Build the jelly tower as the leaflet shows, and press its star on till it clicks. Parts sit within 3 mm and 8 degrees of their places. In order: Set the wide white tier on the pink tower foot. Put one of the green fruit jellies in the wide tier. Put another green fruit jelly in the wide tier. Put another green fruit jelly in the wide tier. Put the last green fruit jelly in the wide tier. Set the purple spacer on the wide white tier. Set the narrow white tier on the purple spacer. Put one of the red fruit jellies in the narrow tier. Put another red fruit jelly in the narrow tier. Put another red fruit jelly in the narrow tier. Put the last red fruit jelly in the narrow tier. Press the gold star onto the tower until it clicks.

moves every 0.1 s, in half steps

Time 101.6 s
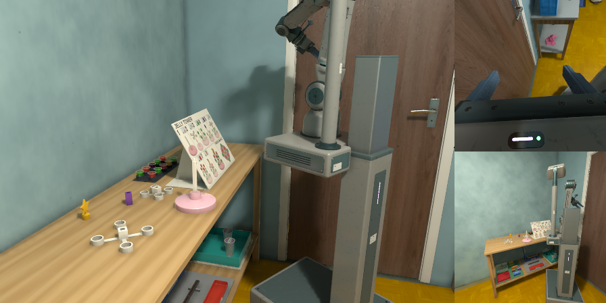C516 R612509666579561508502510401110e607449587

R497500501 B511501576
B511501581
B512501583
B511501584
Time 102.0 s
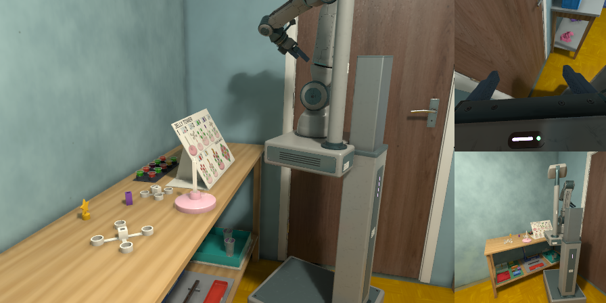C516 R592509668576560523521510403110e602449590

B511501582
B511501578
B510501571
B509501562
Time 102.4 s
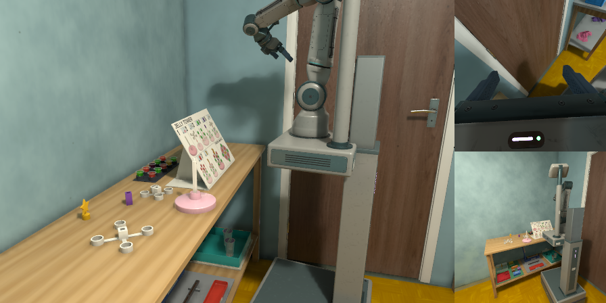C516 R567509665568560541544510411110e597449592

B507501551
R503500500 B506500540
R501500502 B504500528
B502500515
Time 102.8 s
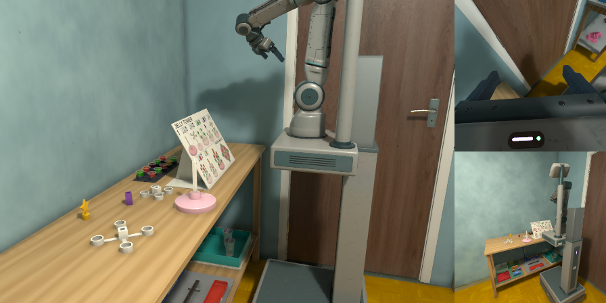C516 R558509662564560548553510416110e594449592

hold
R503500501
hold
hold
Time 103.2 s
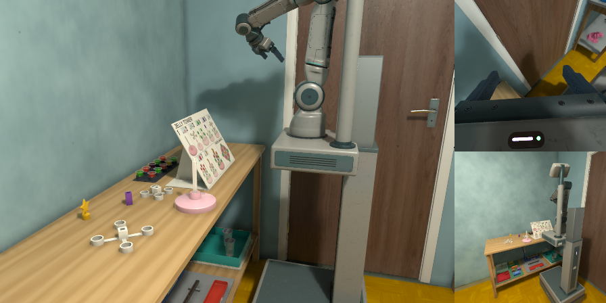C516 R558509662563560548554510416110e594449592

hold
R476510484498488501460
R449520468497474502460
R423528451493460504466
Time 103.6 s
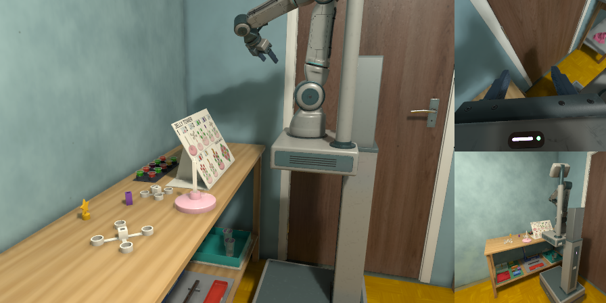C516 R553511659559561553560510421070e594449592

R410534443493454504500
R403536438492450505500
R401538435490450504500
R399538433490450504500
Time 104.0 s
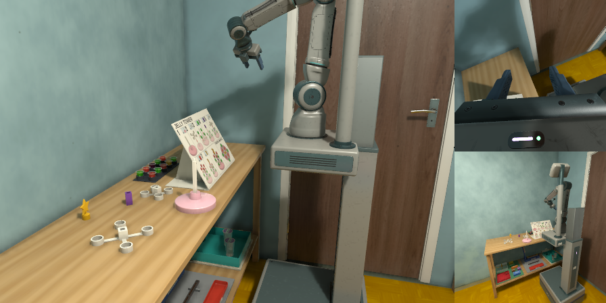C516 R534518647537566565583508445065e593449593

R399540433490448504500
R398538431489448502500
R400538430489448502500
R399538428491448501500
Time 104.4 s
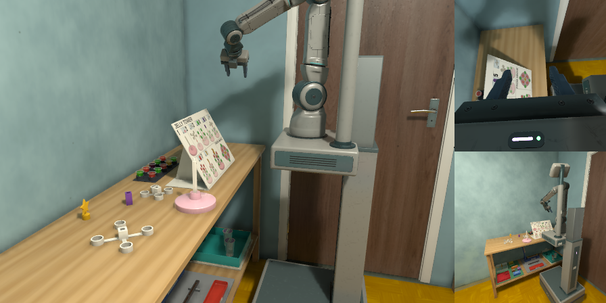C516 R511527631509571570598506481065e587449592

R400538430490448499500
R400538430490448499500
R400538430490448499500
R401538427491448496500
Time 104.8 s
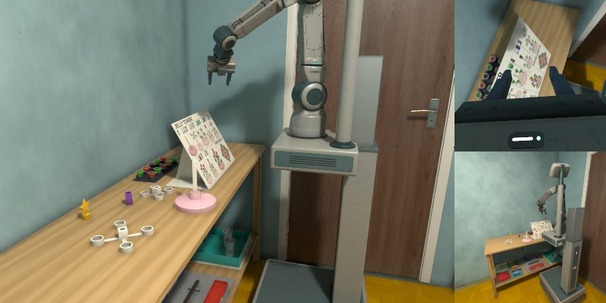C516 R491535617486575564598504517065e577449590

R401536427492448495500
R401536427492448495500
R401536427492446495500
R401536427492446495500
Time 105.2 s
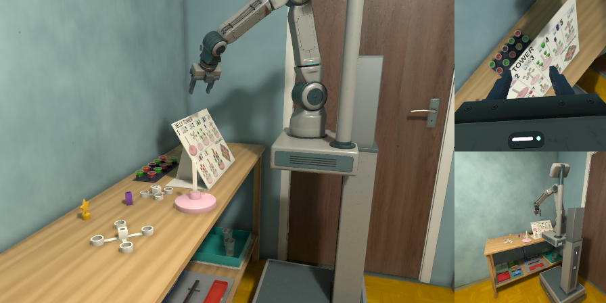C516 R471542602468580551586502551065e565450588

R402538426492448495500
R404538428494448494500
R404536428496448493500
R406534429496448493500
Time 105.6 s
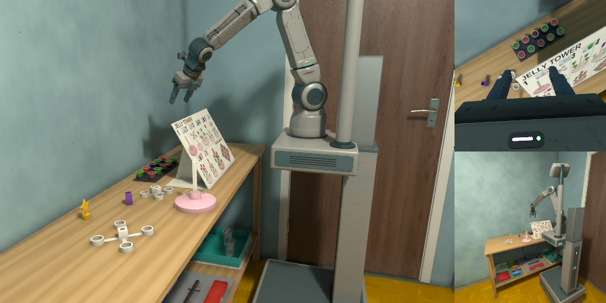C516 R452550586457583534562500578065e551454585

R411534433496450493500
R426528445497458495500
R441522459498468497500
R466512476499482498500
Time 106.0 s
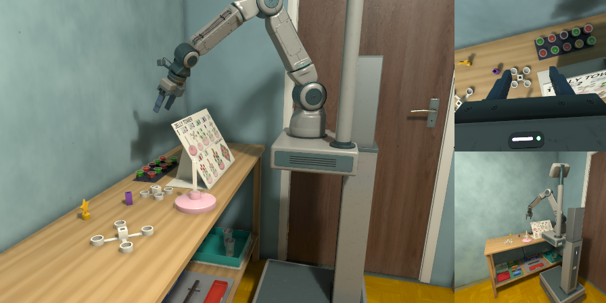C516 R438556575453586520539500592065e539460585

hold
hold
hold
hold
hold
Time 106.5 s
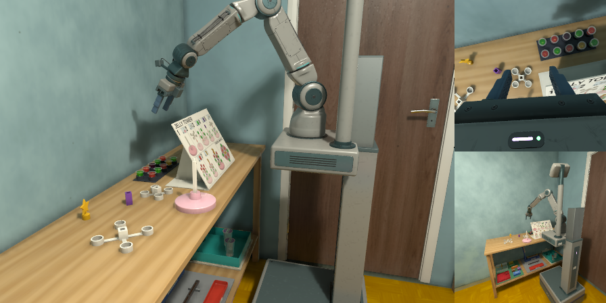C516 R438556575453586520538500592065e537461586

Re498500508
Re494502525
Re491504539
R501502502e488508545
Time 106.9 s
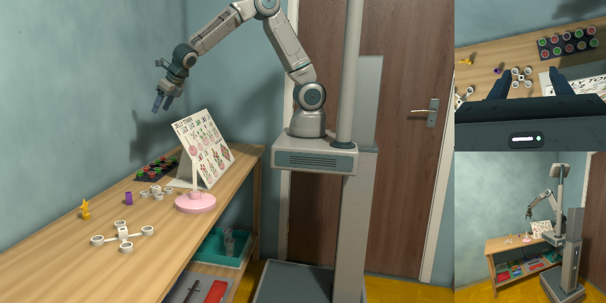C516 R438556575453586520538500592065e536461590

Re486508546
Re485510547
R500500500e485512547
R500502500e482518551
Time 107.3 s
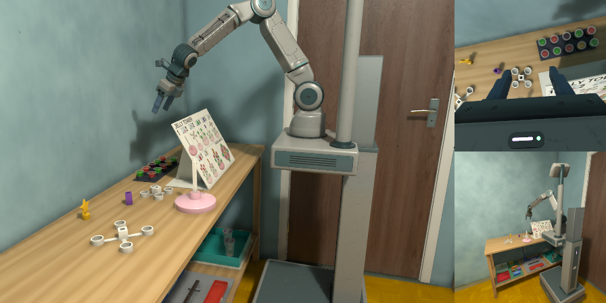C516 R438556575452586520538499592065e533463599

Re482520554
R500502500499498498500e479524558
R502502499e478528559
Re474536561
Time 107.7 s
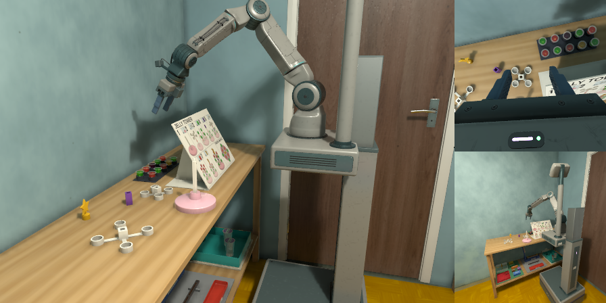C516 R438556575453586520538500593065e529468610

Re472542562
Re470546561
R500500500e479534541
Re490516518
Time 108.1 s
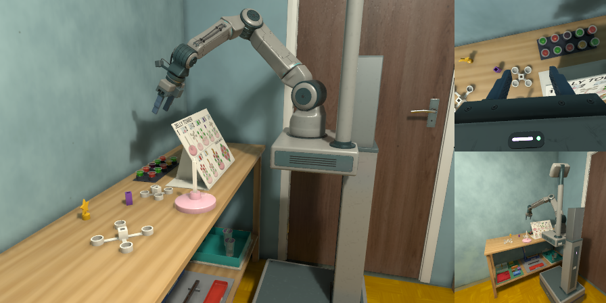C516 R438556575453586520538500593065e524476622

hold
hold
hold
R497514476500496500500
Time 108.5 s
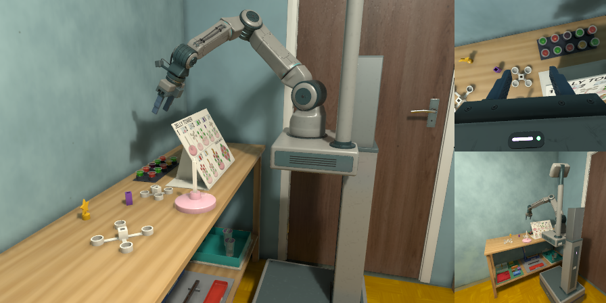C516 R438556575453586520538500593065e524476622

R494530452500490500500
R490546426500482500500
R488554416500480500500e448540469
R487558407500478500500e444548462
